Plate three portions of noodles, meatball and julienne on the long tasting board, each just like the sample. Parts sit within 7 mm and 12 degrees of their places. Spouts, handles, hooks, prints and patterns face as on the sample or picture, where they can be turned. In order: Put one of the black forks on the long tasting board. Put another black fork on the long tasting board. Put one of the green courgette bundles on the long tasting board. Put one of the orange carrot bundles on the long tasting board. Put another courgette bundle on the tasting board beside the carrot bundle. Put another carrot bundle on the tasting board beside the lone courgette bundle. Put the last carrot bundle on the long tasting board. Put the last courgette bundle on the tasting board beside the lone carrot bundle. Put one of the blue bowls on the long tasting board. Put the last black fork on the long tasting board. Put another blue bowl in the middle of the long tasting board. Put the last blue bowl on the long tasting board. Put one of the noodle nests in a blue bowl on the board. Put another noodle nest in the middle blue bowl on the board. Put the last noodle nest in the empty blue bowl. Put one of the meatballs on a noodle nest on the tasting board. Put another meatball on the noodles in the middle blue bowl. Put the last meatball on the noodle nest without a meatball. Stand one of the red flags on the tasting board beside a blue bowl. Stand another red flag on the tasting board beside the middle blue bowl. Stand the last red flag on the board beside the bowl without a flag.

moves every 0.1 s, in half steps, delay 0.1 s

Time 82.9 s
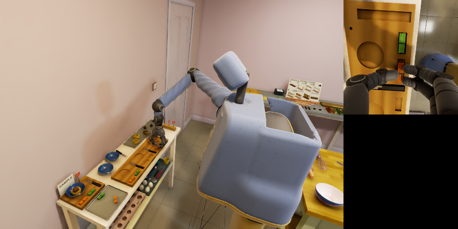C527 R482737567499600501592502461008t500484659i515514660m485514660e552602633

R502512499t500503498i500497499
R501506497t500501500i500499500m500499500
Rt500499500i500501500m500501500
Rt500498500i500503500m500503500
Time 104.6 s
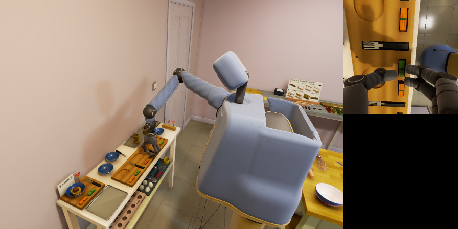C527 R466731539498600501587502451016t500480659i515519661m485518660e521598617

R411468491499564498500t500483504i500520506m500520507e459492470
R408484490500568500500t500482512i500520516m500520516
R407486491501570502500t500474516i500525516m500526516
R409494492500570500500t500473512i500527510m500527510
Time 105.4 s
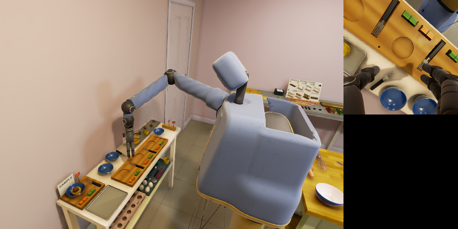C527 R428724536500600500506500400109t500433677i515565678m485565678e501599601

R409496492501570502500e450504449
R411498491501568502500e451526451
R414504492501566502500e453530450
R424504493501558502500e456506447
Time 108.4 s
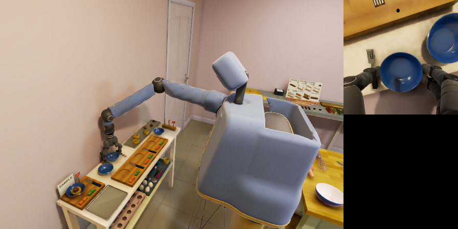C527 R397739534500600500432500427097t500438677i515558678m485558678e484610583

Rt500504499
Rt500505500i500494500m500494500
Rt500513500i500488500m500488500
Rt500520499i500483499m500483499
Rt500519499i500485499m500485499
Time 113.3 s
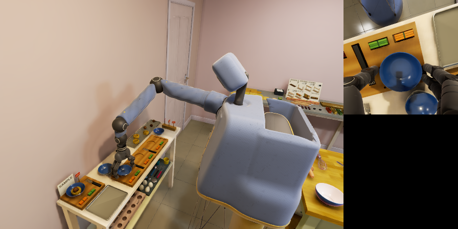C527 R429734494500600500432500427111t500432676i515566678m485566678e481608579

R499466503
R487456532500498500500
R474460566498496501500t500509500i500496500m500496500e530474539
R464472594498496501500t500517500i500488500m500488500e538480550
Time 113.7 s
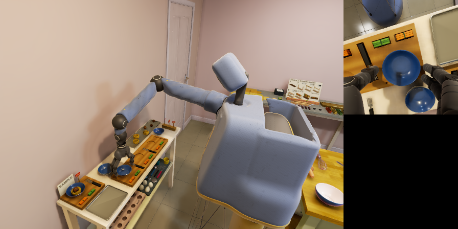C527 R427728499500600500432500426111t500433676i515566678m485566678e485603583

R459484606498494501500t500514500i500488500m500488500e541486551
R456494609499494503500t500506500i500488500m500488500e538496546
R455496608499494503500i500488497m500488496e535498540
R456498609499496503500t500501500i500488493m500488492e534500538
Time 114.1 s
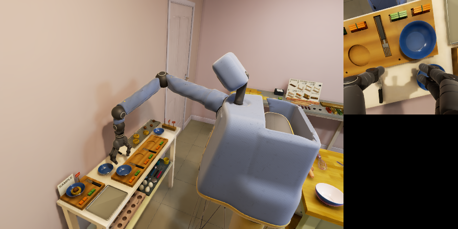C527 R418725522499600498436498423082t500447676i515552678m485552678e493601593

R458504608499496503500t500505500i500487487m500487486e528504531
R458514604499494503500t500511491i500487485m500488486
R463530597499494503500t500512488i500489490m500489491
R471544572499496503500t500512484i500490495m500490496
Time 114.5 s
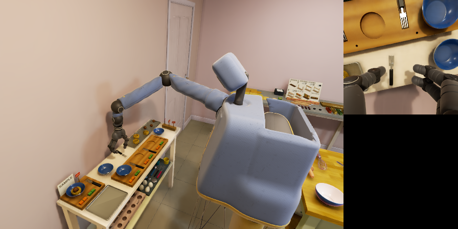C527 R409728545498600496439496421056t500456672i515534663m485534662e498603599

R481552544t500510490i500490499m500490499
R493546517t500507494i500495499m500494499
R501530502t500505499i500495500m500495500e496520497
R503512496t500504500i500495500m500495500e496508497
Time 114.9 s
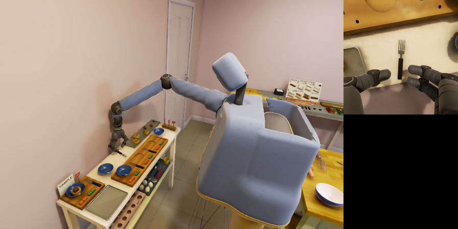C527 R405738554498600495440495420034t500468658i515524660m485524660e498608599

Rt500505500m500495500
R501496497t500505500i500496500m500496500
Rt500507500i500497500
hold
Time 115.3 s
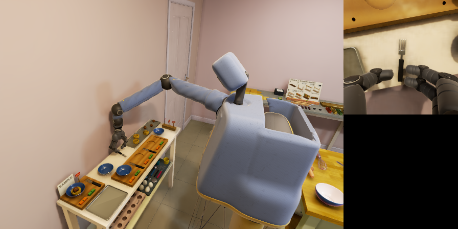C527 R405739554497600496440495420023t500474659i515519660m485519660e498609599

Rt500505500
Rt500500499m500499500
Rt500501499i500498499m500498499
Ri500499500m500499500
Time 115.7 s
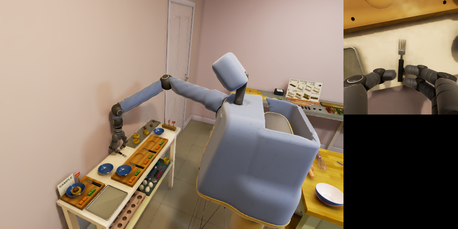C527 R405739554497600496440495420016t500478658i515517660m485517660e498608599

Rt500503499i500498499m500499499
Rt500502501i500501501m500501501
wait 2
Ri500501500m500501500
R501500497
R500514496
R500528496
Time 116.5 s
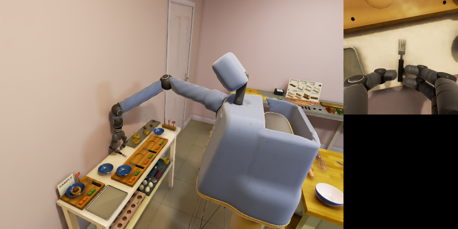C527 R405740554497600496440495420015t500480659i515518660m485518660e497609599

R501530497
R501524497
R503512496
hold
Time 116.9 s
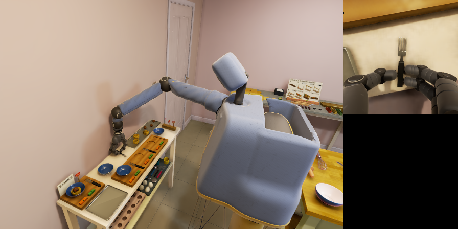C527 R405746554497600496440495420015t500481659i515518660m485518660e497613598

R501496497
Rt500504500i500496500m500495500
Rt500505500i500495500
Rt500505500i500495500m500495500
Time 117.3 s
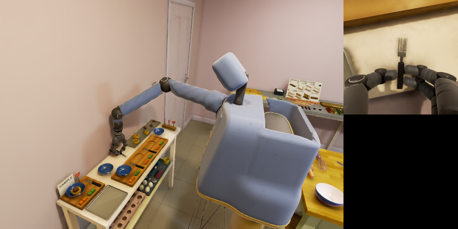C527 R405746554497600496440495420010t500483659i515516661m485515661e497613598

Rt500500499i500499499m500499499
Rt500502498i500498498m500498498
Rt500503497m500497498
hold
Rt500504498i500497499
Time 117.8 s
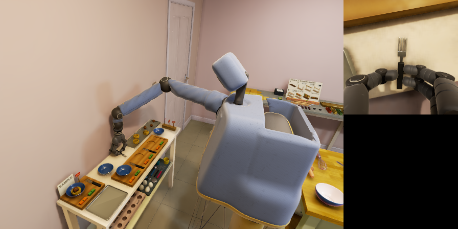C527 R405746554497600496440495420009t500483658i515515660m485515660e497613598

hold
hold
R502478499500498500500
R507458501500492500500
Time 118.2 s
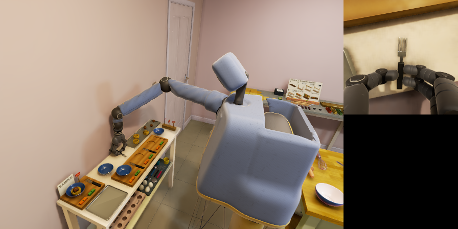C527 R405746554497600496440495420009t500483658i515515660m485515660e497612599

R524446512500472500500e517460516
R545450521500450500500e528448523
R557458531500436500500
R563474532499430498500
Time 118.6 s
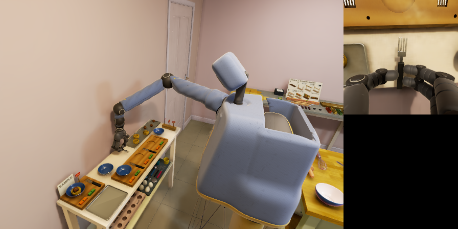C527 R411736557497600496462495407009t500483658i515515660m485515660e503602604

R564480534499428498500
R563486532499428498500e536468526
R563488532500428500500e535466522
R564492531500428500500e540486528
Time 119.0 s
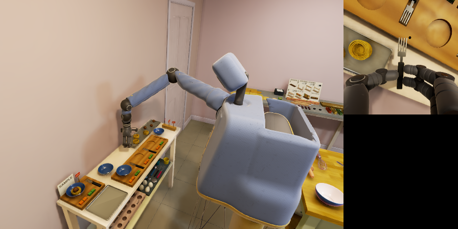C527 R424733565500600495515495401009t500483658i515515660m485515660e512594610

R565494533500426500500e546506535
R564494534499426498500e544502531
R563494532501428497500e545514533
R562496531502428499500
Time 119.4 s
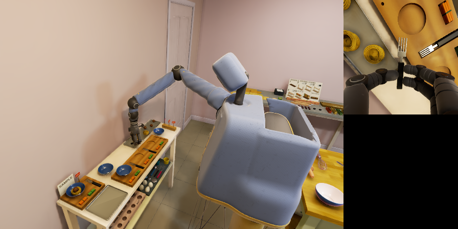C527 R438732572503600496564495423009t500483658i515515660m485515660e523594618

R564498531500428500500
R563496532500428500500e550510530
R563496532500426500500e553514531
R565498533501426497500e551506527
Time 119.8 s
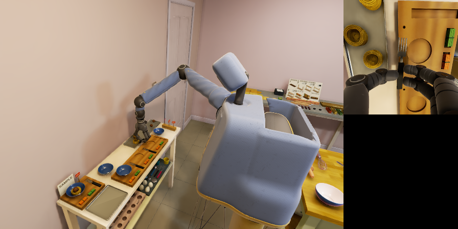C527 R452732580504600498594495467009t500483658i515515660m485515660e535595625

R562496531500428500500e556518529
R563498530500428500500e558518528
R565500533500428500500
R563498532500428500500
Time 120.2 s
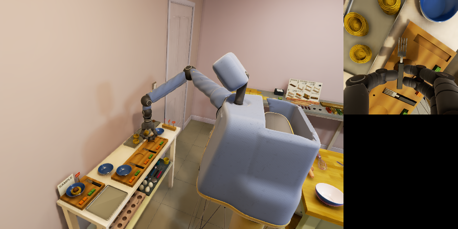C527 R465732587504600501598495520009t500483658i515515660m485515660e548596631

R563498532502428499500e562512523
R562498531502426499500e570524526
R563502530499428498500
R562504531499432498500
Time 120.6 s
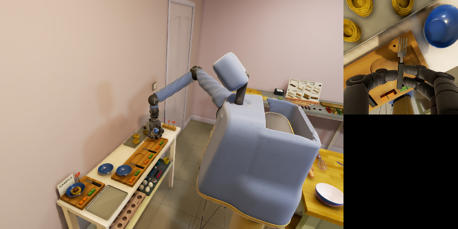C527 R479733594503600504573495568009t500483658i515515660m485515660e563599636

R552504525500442500500
R540506520500454500500e555530514
R524512510502472499500e532534510
R512516505502488499500
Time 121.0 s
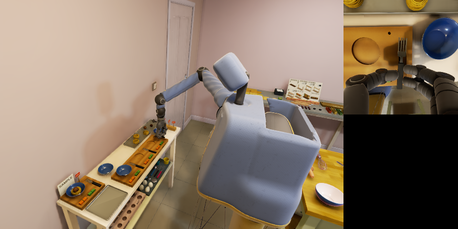C527 R489734600502600504542495591009t500483658i515515660m485515660e574603639

R502510499
R503506496t500503499i500496498m500496498
R501500497500500500500
hold
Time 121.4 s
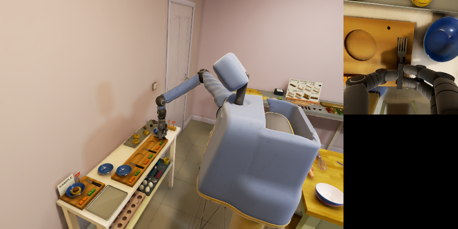C527 R489737600502600505539494592009t500483658i515515660m485515660e574604639

R501498497
hold
hold
R501496497
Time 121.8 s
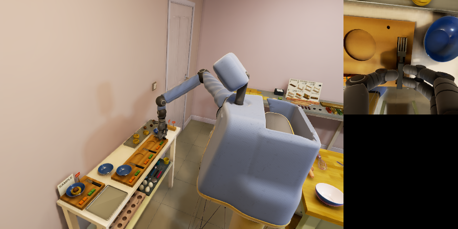C527 R489737600502600505539495592009t500483659i515515660m485514660e574604639

hold
R501504497
R501514497500498500500
R501516497
R501510497t500502499i500498499m500498499
